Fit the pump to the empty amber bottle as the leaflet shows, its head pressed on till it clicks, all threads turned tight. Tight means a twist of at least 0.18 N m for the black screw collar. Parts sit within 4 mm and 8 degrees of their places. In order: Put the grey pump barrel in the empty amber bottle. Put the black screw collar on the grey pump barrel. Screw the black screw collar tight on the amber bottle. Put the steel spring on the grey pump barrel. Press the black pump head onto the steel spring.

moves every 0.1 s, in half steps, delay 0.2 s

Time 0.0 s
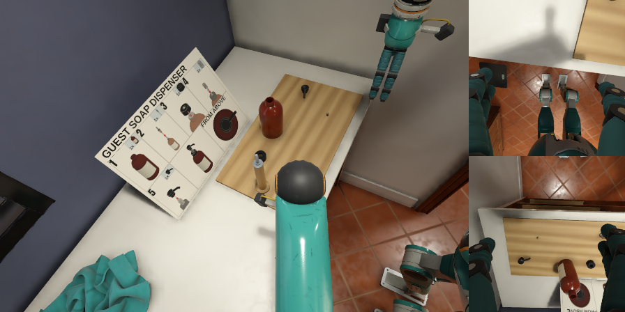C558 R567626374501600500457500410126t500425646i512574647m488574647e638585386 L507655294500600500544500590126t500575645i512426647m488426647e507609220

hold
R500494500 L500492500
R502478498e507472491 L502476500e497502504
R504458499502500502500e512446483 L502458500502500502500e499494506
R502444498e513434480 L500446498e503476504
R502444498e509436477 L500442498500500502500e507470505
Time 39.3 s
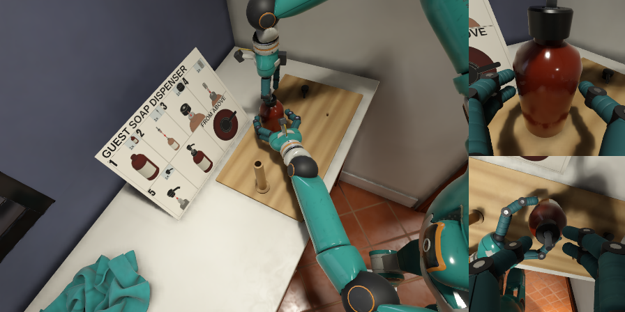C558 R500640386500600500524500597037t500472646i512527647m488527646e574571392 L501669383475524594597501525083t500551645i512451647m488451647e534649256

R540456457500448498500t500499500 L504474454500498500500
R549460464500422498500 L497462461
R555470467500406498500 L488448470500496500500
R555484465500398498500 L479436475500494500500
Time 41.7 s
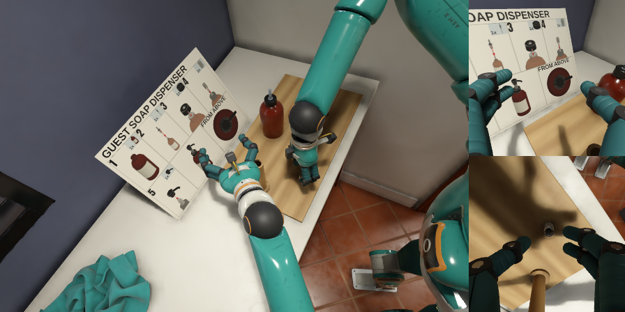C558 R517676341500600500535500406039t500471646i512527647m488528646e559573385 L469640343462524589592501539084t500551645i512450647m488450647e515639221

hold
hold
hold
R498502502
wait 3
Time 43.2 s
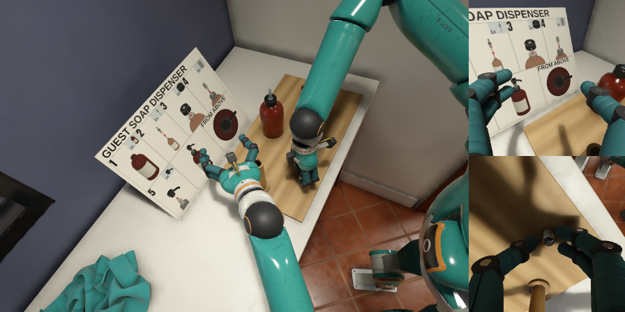C558 R518682341501600500534500406020t500482646i512517647m488520646e556578385 L469640343462524590592501539084t500551645i512450647m488450647e515639221

R500506500t500506500i500494500m500496501
Rt500506500i500494500m500495500
Rt500506500i500494500m500494500
Rt500501499i500494499m500498499
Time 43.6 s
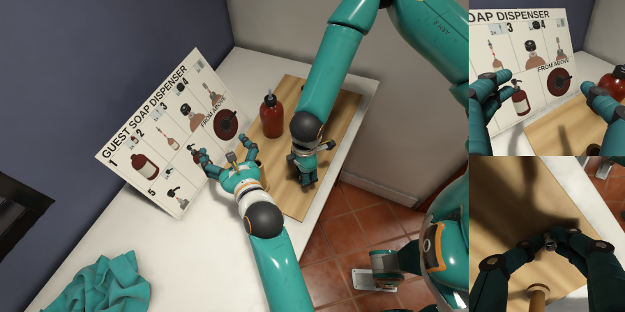C558 R518684341501600500534500406008t500489646i512511647m488516647e555578385 L469640343462524589592501539084t500551645i512450647m488450647e515639221

Rt500503499i500498499m500497499
Rt500507497i500497498m500495498
Rt500511495i500496497m500492497
Rt500509496m500493497
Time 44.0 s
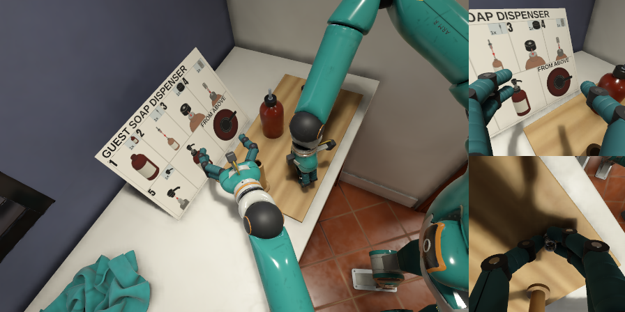C558 R518684341501600500534500406005t500489646i512509647m488515647e555578385 L469640343462524589592501539084t500551645i512450647m488450647e515639221

Ri500495498m500492497
R500494502m500491497
R497484504500506500500
R488466511500526500500
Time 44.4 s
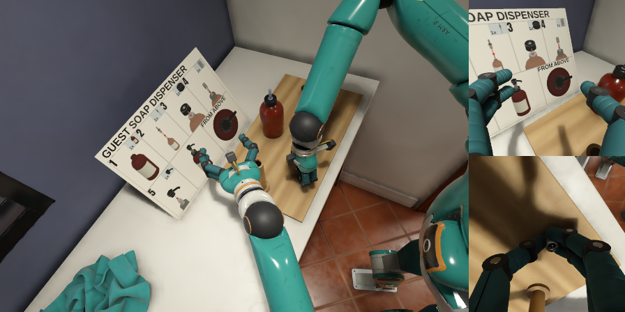C558 R518683341501600500534500406003t500491645i512508646m488515647e556578385 L469640343462524589592501539084t500551645i512450647m488450647e515639221

R477452521500548500500
R467444534498570500500
R460440543498588500500
R457438547500596500500
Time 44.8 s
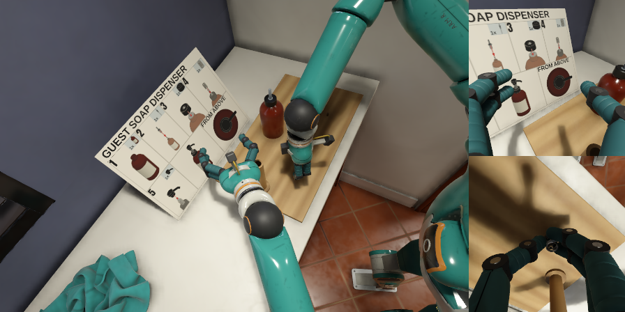C558 R513674346501600500501500400003t500491645i512508646m488515647e561576388 L469640343462524590592501539084t500551645i512450647m488450647e515639221

R457438547500598500500t500508497
R459438549500598500500m500490497
R463438552500596500500
R465438552500596500500t500509496
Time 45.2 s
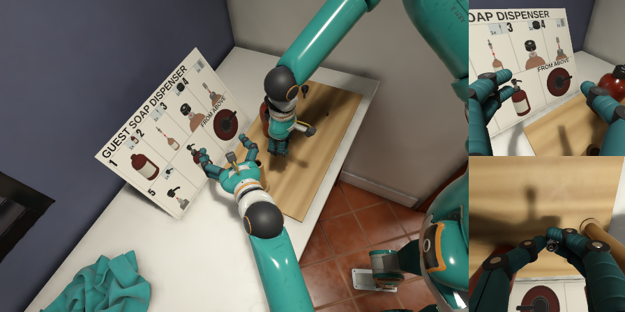C558 R504660356500600499433500426003t500491645i512507646m488515647e565573389 L469640343462524590592501539084t500551645i512450647m488450647e515639221

R467438554500598500500
R472438557500598500500e506490497
R480440560500598500500e508492499
R492444561500598500500e512492502
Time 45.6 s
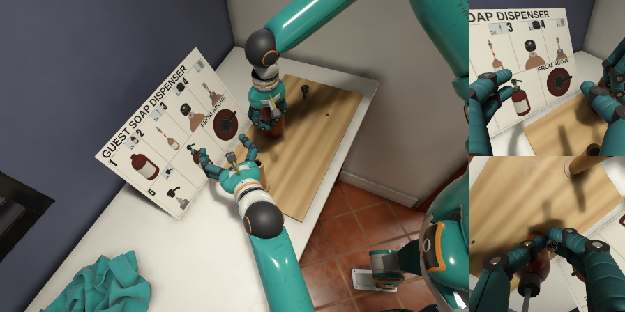C558 R496645370500600499400500500003t500491645i512507646m488515647e567570388 L469640343462524589592501539084t500551645i512450647m488450647e515639221

R503450565502596500500
R522462563500594500500
R537474557500588500500
R535486541500566498500
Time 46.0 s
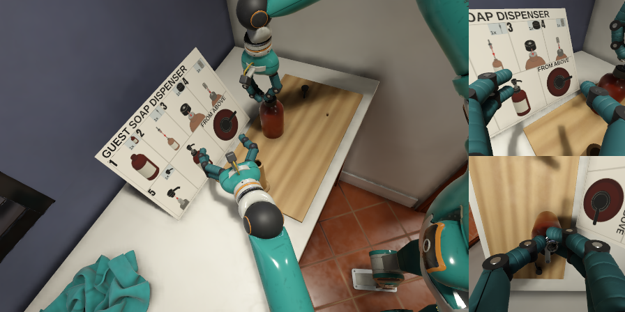C558 R497636382499600499420500560003t500491645i512507646m488515647e572569390 L469640343462524590592501539084t500551645i512450647m488450647e515639221

R525496524500542498500
R513500510500520498500
hold
R500500500502500500500
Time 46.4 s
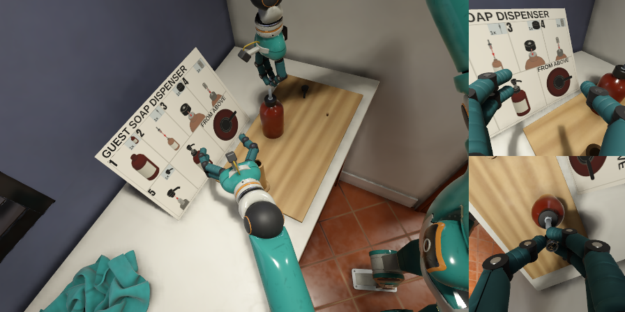C558 R503634388500600499446501584003t500491645i512507646m488515647e577571394 L469640343462524590592501539084t500551645i512450647m488450647e515639221

hold
hold
R495502493506500501500
R489502488512500500500
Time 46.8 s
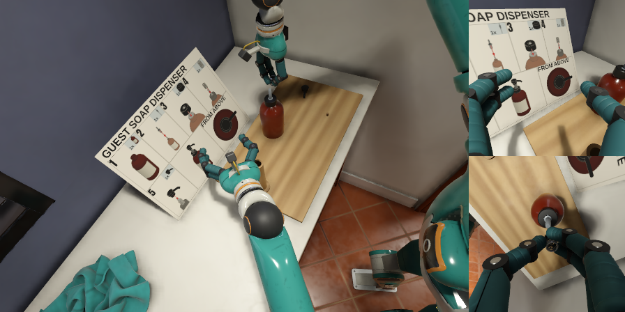C558 R503634388500600500446500584003t500491645i512507646m488515647e577571394 L469640343462524589592501539084t500551645i512450647m488450647e515639221

R488504486512500500500
R489506488510500499500
R495516493506500501500
R498526498i500497499m500489495
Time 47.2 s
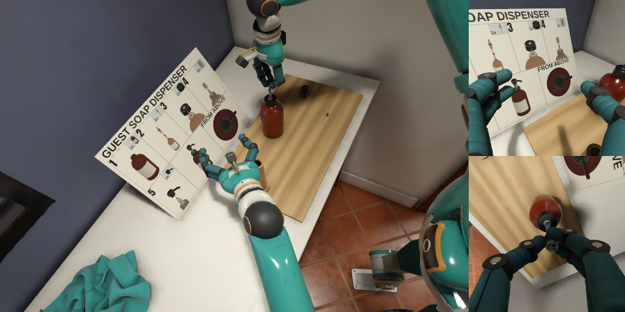C558 R500635386500600509446493584003t500491645i512507646m488515647e574568390 L469640343462524589592501539084t500551645i512450647m488450647e515639221

R500532502
R500532502500500500500
R500530500
R500526498
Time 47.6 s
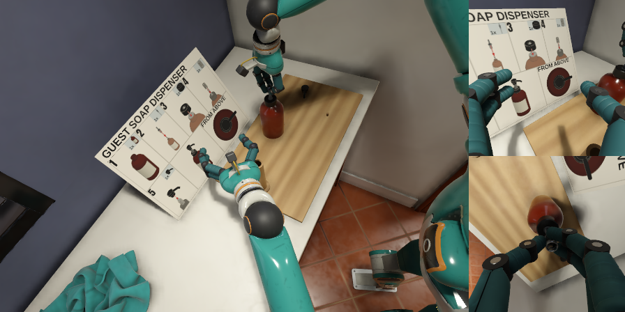C558 R500642386500600510446492584003t500491645i512508646m488514647e573568390 L469640343462524589592501539084t500551645i512450647m488450647e515639221

R500518500
R500508500
R500502500
hold
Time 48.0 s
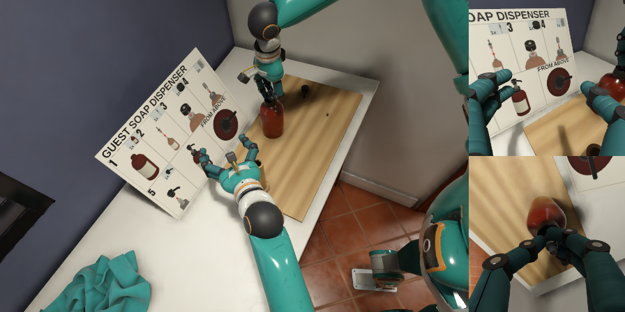C558 R500645386500600510446492584003t500491645i512508646m488514647e572569390 L469640343462524589592501539084t500551645i512450647m488450647e515639221

hold
Rt500504498i500498499m500495498
Rt500499500i500499500m500499500
Rt500498500i500502500m500501500
R500498500t500498500i500503500m500503500
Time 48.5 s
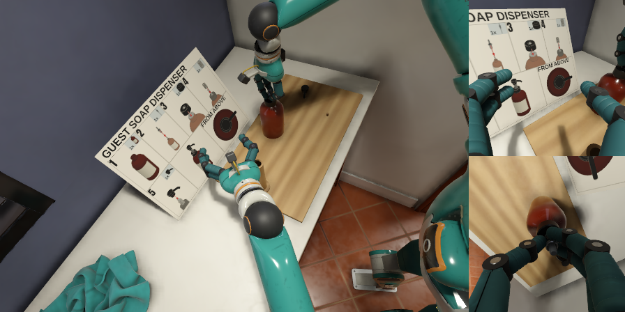C558 R500645386500600510446492584004t500490646i512508646m488515647e573569391 L469640343462524589592501539084t500551645i512450647m488450647e515639221

R500488500t500497500i500505500m500504500
R502472502t500491499i500511500m500508499
R509454511500502500500t500484500i500518501m500515500
R515446524500506500500t500482500i500518500m500515500
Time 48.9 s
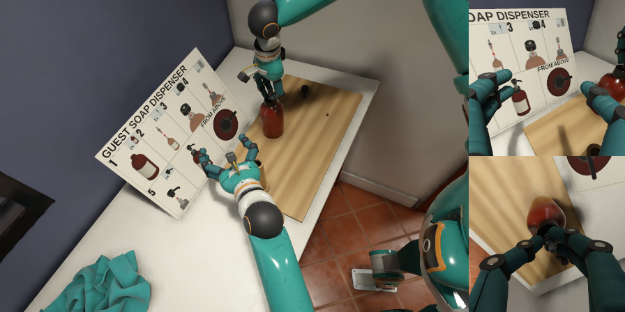C558 R500642386499600510446492584013t500486646i512513646m488519647e573569391 L469640343462524589592501539084t500551645i512450647m488450647e515639221

R515456540500526500500i500513500m500509500
R511472554498550500500m500502500
R496482558498574500500
R484488556498594500500
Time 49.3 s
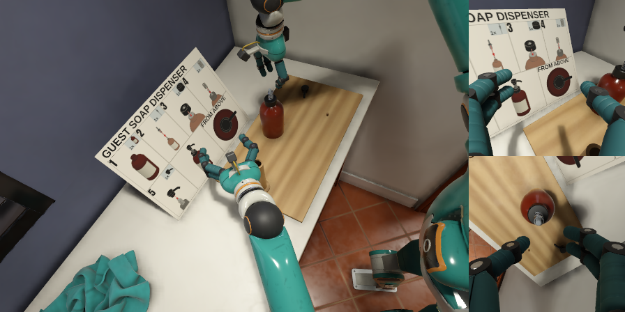C558 R503632396501600508471493595046t500468646i512530646m488532647e577569393 L469640343462524590592501539084t500551645i512450647m488450647e515639221

R491506555498602500500
R504526557498602502500
R523546556499604504500
R537560553499604504500
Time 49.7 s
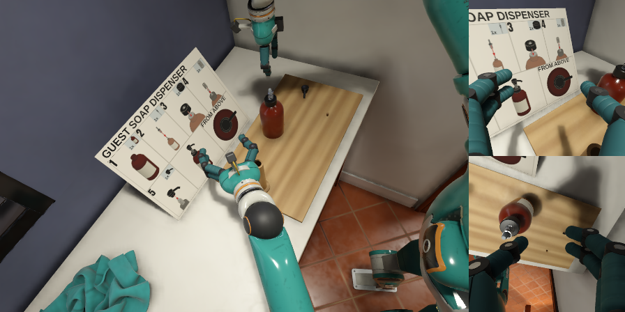C558 R502635408506600504545494589046t500468646i512531646m488531647e571569389 L469640343462524589592501539084t500551645i512450647m488450647e515639221

R550574549499602504500
R558584546499598504500
R563586541501582506500e557530540
R562588533501566504500e545514522
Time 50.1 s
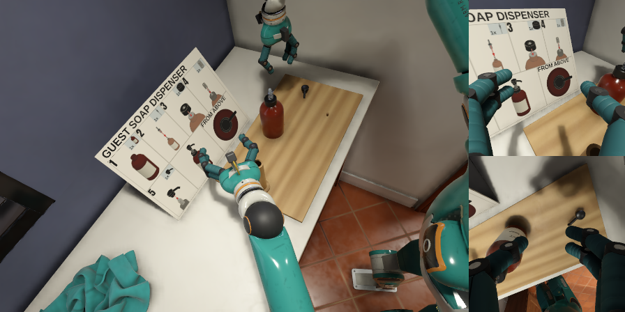C558 R512650418505600499591496541046t500468646i512531646m488531647e579574397 L469640343462524590592501539084t500551645i512450647m488450647e515639221

R563588529501552504500e522490501
R564588531502542502500e511486493
R553566525504530503500
R536546517502518502500
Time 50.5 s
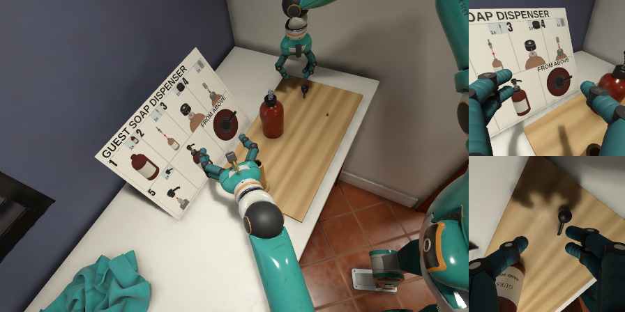C558 R526669424501600499600499500046t500468646i512531646m488531647e586575399 L469639343462524590592501539084t500551645i512450647m488450647e515639221

R517522508502508502500
hold
R502500500500500498500
hold
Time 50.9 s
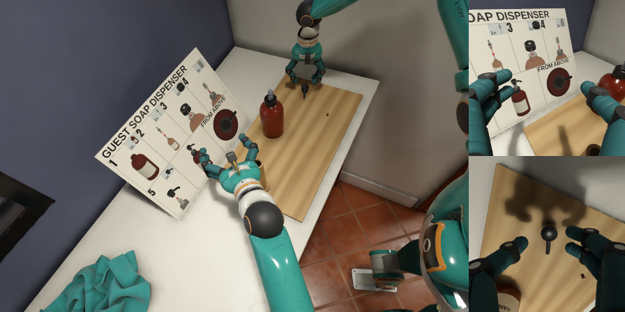C558 R531675427499600500600501491046t500468646i512531646m488531647e586574399 L469640343462524590592501539084t500551645i512450647m488450647e515639221

hold
R500506498t500503500i500498500m500497500
R499514496t500505500i500495500m500495500
R499520494t500505500m500495500
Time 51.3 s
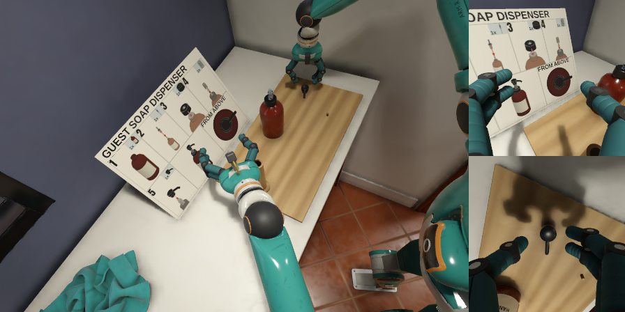C558 R531676427500600500600500491045t500468646i512531646m488531647e586575399 L469640343462524589592501539084t500551645i512450647m488450647e515639221

R501526496t500505500i500495500m500495500
R500526498t500505500i500495500m500495500
R500524498500500502500t500505500i500495500m500495500
R500520500t500505500i500495500m500495500
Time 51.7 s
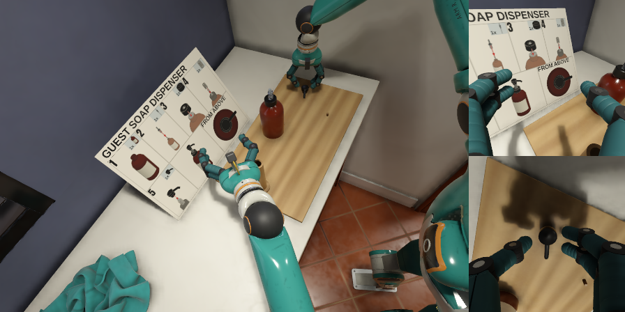C558 R531681426500600500600500491031t500475646i512524646m488524647e586578401 L469640343462524589592501539084t500551645i512450647m488450647e515639221

R500514500t500505500i500495500m500495500
Rt500505500i500495500m500495500
R500502500t500505500i500495500m500495500
Rt500505500i500495500m500495500
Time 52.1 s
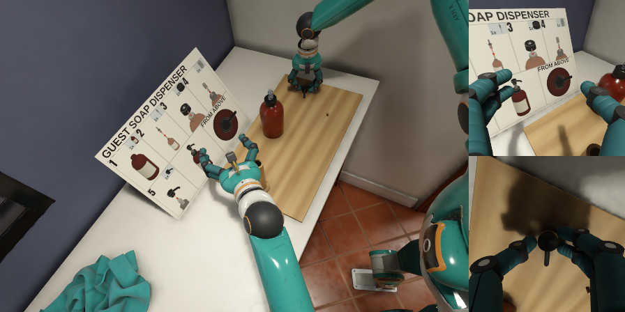C558 R531684426500600500600500491021t500480646i512519646m488519647e586581403 L469640343462524589592501539084t500551645i512450647m488450647e515639221

Rt500505498i500497499m500497499
Rt500514494i500490496m500489496
Rt500523488i500483492m500482492
Rt500526486i500480491m500480491
Rt500525487m500480491
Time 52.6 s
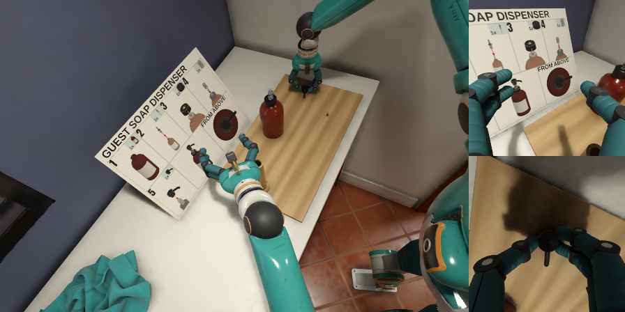C558 R531684426500600500600500491016t500483645i512517646m488516646e586581403 L469640343462524589592501539084t500551645i512450647m488450647e515639221

R500498500t500524488i500480492
R500492500
R500482500
R496464497500494500500
